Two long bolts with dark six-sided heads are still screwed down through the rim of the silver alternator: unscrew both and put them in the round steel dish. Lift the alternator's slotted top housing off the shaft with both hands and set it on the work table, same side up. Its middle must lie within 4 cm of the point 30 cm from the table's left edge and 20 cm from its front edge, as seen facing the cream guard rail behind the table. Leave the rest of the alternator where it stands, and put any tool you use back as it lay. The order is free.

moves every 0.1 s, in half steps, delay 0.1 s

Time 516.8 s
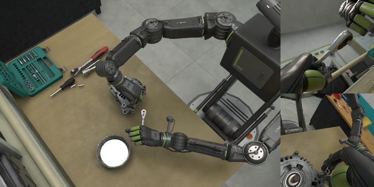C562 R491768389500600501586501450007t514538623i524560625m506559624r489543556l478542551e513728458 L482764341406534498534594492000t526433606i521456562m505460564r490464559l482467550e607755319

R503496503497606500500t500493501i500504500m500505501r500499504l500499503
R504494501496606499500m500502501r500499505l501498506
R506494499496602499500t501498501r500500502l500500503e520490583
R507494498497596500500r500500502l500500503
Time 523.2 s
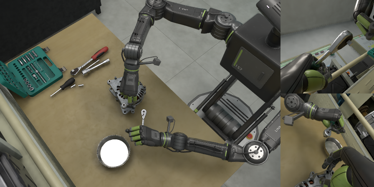C562 R492768390500600501469501405019t515530624i524564625m506564625r490540563l478540557e519726484 L482764341406534498534594492000t526433606i521456562m505460564r490464559l482467550e606754319

R504496498497588500500r500500502l500500502
R504498498498594499500r500500502l500500502e488502470
R503498497498598499500
R501498498498602499500r500500501
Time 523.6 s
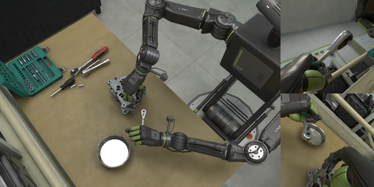C562 R492768390500600500416501446019t515530624i524564625m506564625r490540566l478539559e517725479 L482764342406534498534594492000t526433606i521456562m505460564r490464559l482467550e606755318

R501496498498606499500e480484414
R501498498500606500500
R501498498501602498500e489484403
R504500501501568498500
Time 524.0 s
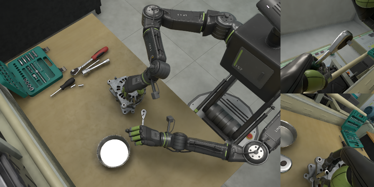C562 R491768389500600499402500520019t515530624i524564625m506564625r490540566l478539559e513723461 L482764341406534498534594492000t526433606i521456562m505460564r490464559l482467550e606754319

hold
R503498503503506500500
hold
hold
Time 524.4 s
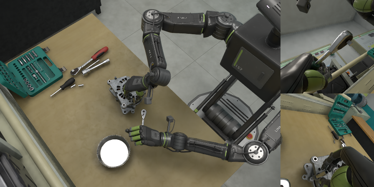C562 R491768390500600500405500532019t515530624i524564625m506564625r490540566l478539559e513722458 L482764342406534498534594492000t526433606i521456562m505460564r490464559l482467550e606754319

Rt500504500i500496500m500496500
hold
Rt500504500i500495500m500496500
Rt500504500i500495500m500495500
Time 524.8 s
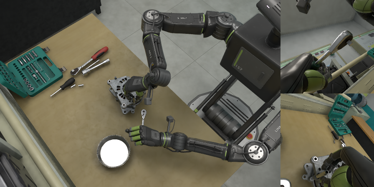C562 R492768389500600501405500532012t515533624i524560625m506561625r490540566l478539559e513722458 L482764342406534498534594492000t526433606i521456562m505460564r490464559l482467550e606754319

Rt499500500i499500500m501500500
Rt500505499i499498499m500498499r500500499l501500499
Rt500502500i500498500m500498500r500500501l501500500
Rt500503499i500498500m500498500r500500499
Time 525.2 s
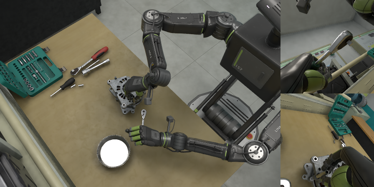C562 R492768389500600501405500532006t515537624i524558625m506558625r490540566l479539559e513722458 L482764341406534498534594492000t526433606i521456562m505460564r490464559l482467550e606754319

Rt501506498i499496499m500497499r500500498l500500498
Rt500503499i499498499m500499499r500500497
R503498500500494500500t500503499i499497499m500499499r500500497l500500497
R503498500500460500500t501504499m500498500r500500497l500500498
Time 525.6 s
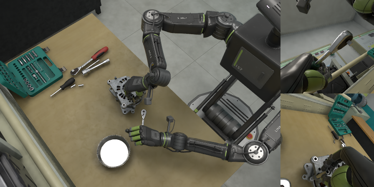C562 R492768389500600501405500530004t515537624i523557625m506557624r490540563l479540557e513722458 L482764341406534498534594492000t526433606i521456562m505460564r490464559l482467550e606754319

R503496500500420500500t501506499i500496499r500500497l500500498e507498570
R503496503502398501500t501507498r500500497l501501498
R504496501500392503500t500508497i499494498m500498499r500500497l501501498
R504496501499394502500t500508497m500497498l500501498
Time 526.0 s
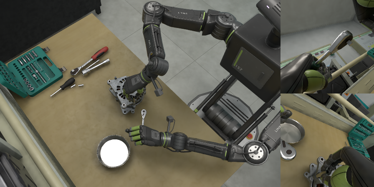C562 R492768390500600501407501464003t516538624i524557625m506556625r490540560l479540554e516723475 L482764342406534498534594492000t526433606i521456562m505460564r490464559l482467550e606755319

R503496500500396500500r500501498l500500498e521504566
R501496498500402503500i499494498r500501498l500501498
R501494498499410502500
R500496500500414500500
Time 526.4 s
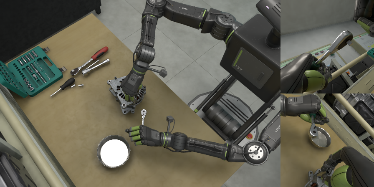C562 R492768389500600502454501411002t515539623i524556625m507556624r490541557l479541552e519724484 L482764342406534498534594492000t526433606i521456562m505460564r490464559l482467550e606755318

R499498502500416500500r499501499
R500498500500416500500
R500498500502408501500e484524450 Le500500503
R500498500502398501500r500502499
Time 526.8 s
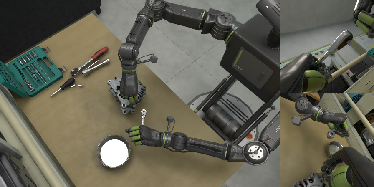C562 R491768390500600501517501401002t515538623i524556625m507556624r490542556l478542551e517728479 L482764342406534498534594492000t526433606i521456562m505460564r490464559l482467550e607755318

R501500498502394501500
R501500498502392501500
R503498500503392500500e488486385
R503498500504396501500
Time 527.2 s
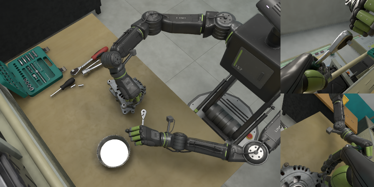C562 R491768389501600500582499443002t515538623i524556625m507556624r490543556l478542551e513729458 L482764341406534498534594492000t526433606i521456562m505460564r490464559l482467550e607755319

R503498500503428503500
R503498500502470501500
hold
Rt503505499i499497499m500498500
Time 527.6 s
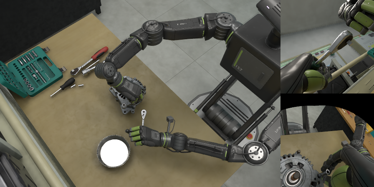C562 R491768389501600500596499472002t514539623i524555625m507556624r490543556l478542551e513727448 L482764341406534498534594492000t526433606i521456562m505460564r490464559l482467550e607755319

hold
hold
R503498500502504501500t501503499i499498499m500499499
R503498500500514500500t499501500i500499500m500500499
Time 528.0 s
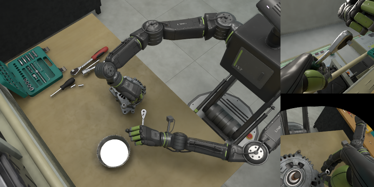C562 R491768389500600501596500471003t515538624i524556625m507556625r490543556l478542551e513727448 L482764341406534498534594492000t526433606i521456562m505460564r490464559l482467550e607755319

R503498503499550502500t499498500i500502500m500503500
R503496503499586502500t500496500i500504500m500505500e498504597
R503496503497602500500t500494500i500507500m500507501r500499502l500499502
R504496501497606500500t500494500i500507500m500506500r500497503
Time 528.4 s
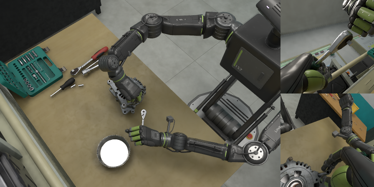C562 R491768389499600501568501427012t515534624i524560625m507561625r490543556l478541552e514728465 L482764342406534498534594492000t526433606i521456562m505460564r490464559l482467550e606755319

R506496499496604499500t500496500i500504500r500497504l500498505
R506494499496602499500m500501500r500499506l500499503
R506494499496596499500r500500505e520486560
R507496498497590500500r500499503l501500502
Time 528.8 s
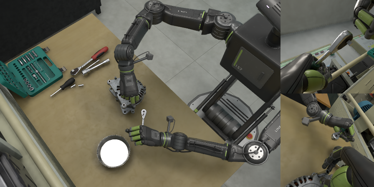C562 R491768390500600501500501400019t514530624i524564625m507564625r490540563l478540556e518727482 L482764342406534498534594492000t526433606i521456562m505460564r490464559l482467550e607755319

R507496498497588500500r500500502
R506496499497588500500r500500502
R503498500498588499500l500500502
R504498498498592499500
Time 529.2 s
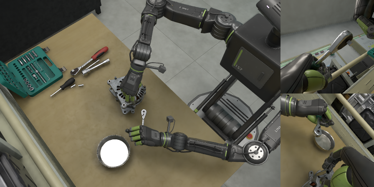C562 R492768390500600501439501421019t515530624i524564625m507564625r490540565l479539558e518725484 L482764342406534498534594492000t526433606i521456562m505460564r490464559l482467550e607755319

R504498498498598499500r500500501
R503496497498604499500
R501498498500606500500
R501498498500608500500e483490404
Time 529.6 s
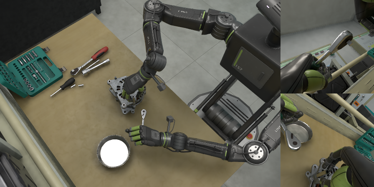C562 R492768389500600500401500484019t515530624i524564625m507564625r490540566l478539559e515724470 L482764341406534498534594492000t526433606i521456562m505460564r490464559l482467550e606755319

R501500498500600500500e490482404
R503498500501562498500
R504496501503524500500
hold
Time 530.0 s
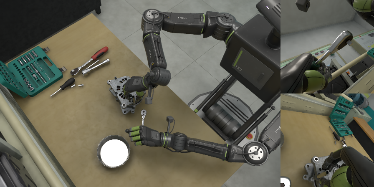C562 R491768389500600500405500531019t515530624i524564625m507564625r490540566l478539559e513722458 L482764341406534498534594492000t526433606i521456562m505460564r490464559l482467550e607755318

hold
Rt500504500i500496500m500496500
hold
Ri500496500m500496500
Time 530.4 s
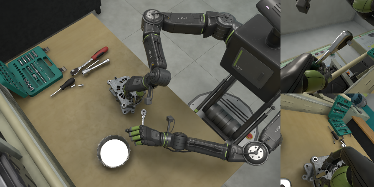C562 R492768389500600501405499531014t515532624i524561625m507561625r490540566l478539559e513722458 L482764342406534498534594492000t526433606i521456562m505460564r490464559l482467550e607755318

Rt500503500i500496500m500496500
Rt500503500i500496500m500496500
Rt500503500
Rt501503499r500500499
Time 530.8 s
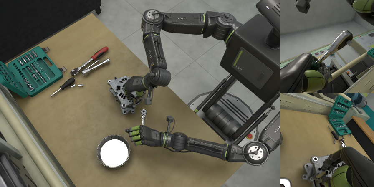C562 R492768389500600501405499531006t515536624i524557625m507557625r490540566l478539559e513722458 L482764342406534498534594492000t526433606i521456562m505460564r490464559l482467550e607755318

Rt501507498i499497499m499497499r500500497l501500498
R503498500500494500500t501505499m499498499
R503498500500456500500t500503499r500500497l501500497
R503496500500416500500t500503499i499496499r500500497e508498576
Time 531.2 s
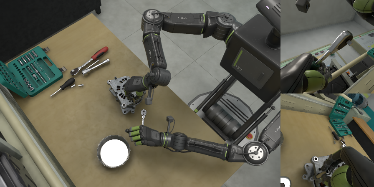C562 R492768389500600501402500519004t515537624i524557625m506555624r490540563l479540557e513722461 L482764341406534498534594492000t526433606i521456562m505460564r490464559l482467550e607755319

R503496503502396501500t500505499r500500497l500500498
R503496503502392501500t500506498i499495498m500499499r500500497l500500498
R503496503502394501500t500507498m500498499r500500497l500500498
R503496500499398502500t500508497i499494498m500497499l500501498
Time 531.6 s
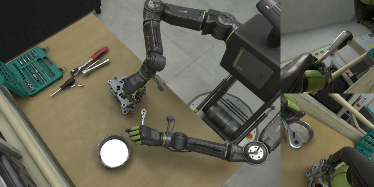C562 R492768390500600502417501445003t515538624i523557625m506555624r490540560l479540554e517724479 L482764342406534498534594492000t526433606i521456562m505460564r490464559l482467550e607755318

R501496498499404502500r500501498l500501498e514506540
R500496500499410502500r500501498l500501498
R500496500499414502500
R499498502500416500500r500501499l500501499
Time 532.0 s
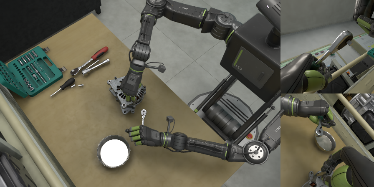C562 R492768389500600501470501405002t514538623i524556625m506556625r490541557l478541552e519725485 L482764341406534498534594492000t526433606i521456562m505460564r490464559l482467550e607755319

R500498500500414500500
R500498500502406501500e483524445
R500498500502398501500r499501499
R501500498503394500500
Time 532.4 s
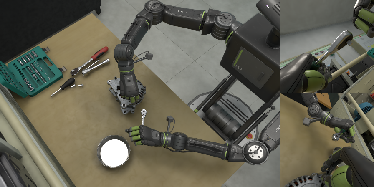C562 R491768390500600501538501408002t514538623i524556625m506555624r490542557l478542551e515729474 L482764342406534498534594492000t526433606i521456562m505460564r490464559l482467550e607755319

R501500498502394501500e480496391
R503500500502392501500
R503498500503396503500e498480382 Le499498502
R503498500503432503500
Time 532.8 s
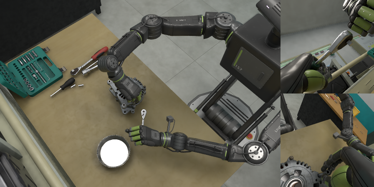C562 R491768389500600499592499461002t514538623i524556625m506555624r490542556l478542551e513728452 L482764341406534498534594492000t526433606i521456562m505460564r490464559l482467550e607755319

hold
R502498504502496501500
Rt502504499i499497499m500498499r500501500
hold
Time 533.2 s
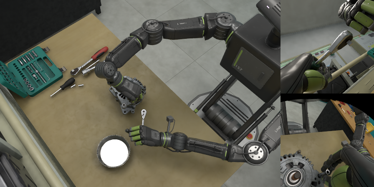C562 R491768389500600499596499472002t514538623i523555625m506555624r490542556l478542551e513727448 L482764342406534498534594492000t526433606i521456562m505460564r490464559l482467550e606755319

hold
R503498500502504501500
R503496500502514501500t500502500i500499500m500499500
R503496500500550500500t500499500i500501500m500501500
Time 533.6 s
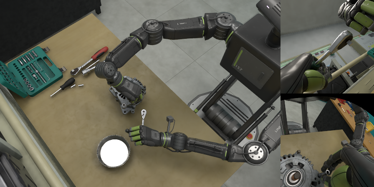C562 R491768389500600501595500468003t514537624i523556625m506555624r490543556l478542551e513727449 L482764341406534498534594492000t526433606i521456562m505460564r490464559l482467550e607755319

R503498500499586502500t500498500i500502500m500503500
R502496504497602500500t500496500i500505500m500505500e505506610
R505496504496606499500t501494500i500508500m500507500r500499502l500499501
R506494499496604499500m500506500r500500504l500500503
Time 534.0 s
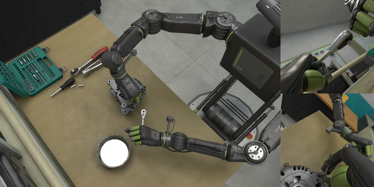C562 R491768390500600501552501415013t514533624i523561625m506561625r490542557l478541551e514728470 L482764342406534498534594492000t526433606i521456562m505460564r490464559l482467550e606755319

R507496498497602500500i500503500r500499504l500499503
R507494498497596500500r500498507l501498505e521486563
R506496499496590499500m501500500l501498504
R506496499496588499500m501500501r500499504l500500503
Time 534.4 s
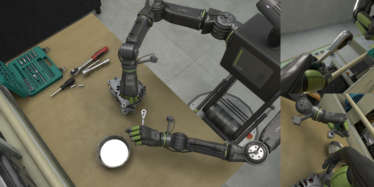C562 R492768390500600501483501401019t515530624i523564625m506564624r490540564l479539557e518726484 L482764341406534498534594492000t526433606i521456562m505460564r490464559l482467550e607755319

R506496499497588500500r500500502l500500502
R504496498498590499500
R503496497498594499500
R504498498498602499500l501500501
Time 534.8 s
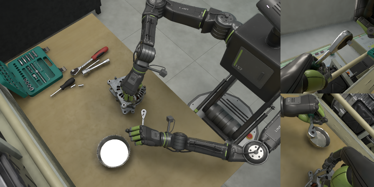C562 R492768390501600501425501433019t515530624i523564625m507564625r490540566l478539559e518725482 L482764342406534498534594492000t526433606i521456562m505460564r490464559l482467550e606755319

R504498498500606500500
R501498498500606500500
R501498498500608500500e484490399
R503500500500598500500e491484407
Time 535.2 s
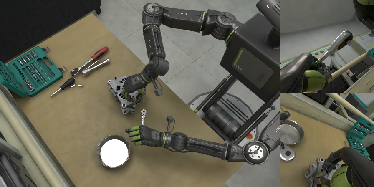C562 R492768389500600500400500506019t515530624i523564625m507564625r490540566l479539559e514723465 L482764342406534498534594492000t526433606i521456562m505460564r490464559l482467550e606755319

R503498500501560498500
hold
hold
R504498501502500501500
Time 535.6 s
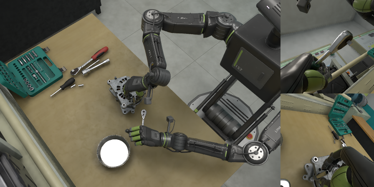C562 R491768389500600500405500531019t515530624i523564625m507564625r490540566l479539559e513722458 L482764342406534498534594492000t526433606i521456562m505460564r490464559l482467550e606755319

hold
hold
Rt500503501i500496500m500495500
hold
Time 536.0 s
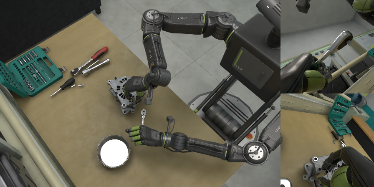C562 R492768389500600500405499532018t515530624i523563625m507563626r490540566l479539559e513722458 L482764341406534498534594492000t526433606i521456562m505460564r490464559l482467550e606755319

Rt500504500i500496500m500494500
Rt500506500i500495500m500496500
Rt500504499i500499500m500498499
Rt501508498i500497499m499496498r500500498l500500498
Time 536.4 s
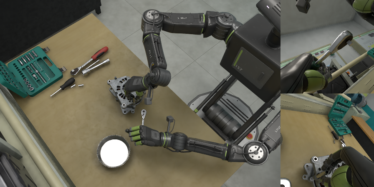C562 R492768389500600501405499531007t515536625i524558625m507557625r490540566l479539559e513722458 L482764341406534498534594492000t526433606i521456562m505460564r490464559l482467550e606755319

R503496500500490500500t500502499i500498499m500498499r500501500l500499500
R503496500500452500500t500505499i499495499m500497500r500500499l500500499
R502496501500414500500t501509497i499493498m500496499r500500497l500500498e508498582
R503496503502396501500t501510497l501500497
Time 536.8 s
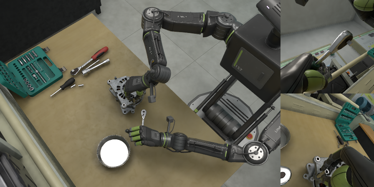C562 R492768389500600501400500499003t515538624i524557625m506554624r490540564l479539558e514722466 L482764341406534498534594492000t526433606i521456562m505460564r490464559l482467550e606755319

R504496501502392501500t501510497i499493498r500500497l501501497
R503496500502394501500t500509497r500500497l501501498
R503496500499398502500t499507498l500500498
R503496500499404502500t499506498i498495498r500500497l500500498
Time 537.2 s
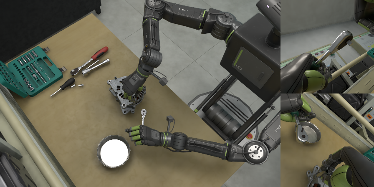C562 R492768389500600502429502429001t515539624i524557625m506554624r490540561l479540555e518724482 L482764342406534498534594492000t526433606i521456562m505460564r490464559l482467550e606755319

R500496500499410502500t500504499i499496499m500499500l500500498
R500496500499414502500t501503499i499497499m500500501r500501498l500501498e502504501
R499496502500416500500t501502499i499498499l500501500
R498498499502414501500t501501500r500502501
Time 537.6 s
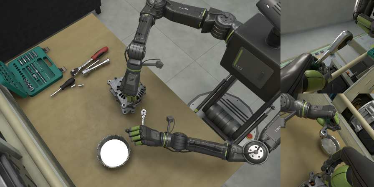C562 R492768390500600501487501401003t515538624i524557626m506554625r490541558l479541552e518726483 L482764341406534498534594492000t526433606i521456562m505460564r490464559l482467550e607755319

R500500500502406501500t500501500m500501500r500501502l500500502e483528445
R501498498502398501500r500500503l500499502
R501500498503394500500l500499502
R503500500503392500500e484492394
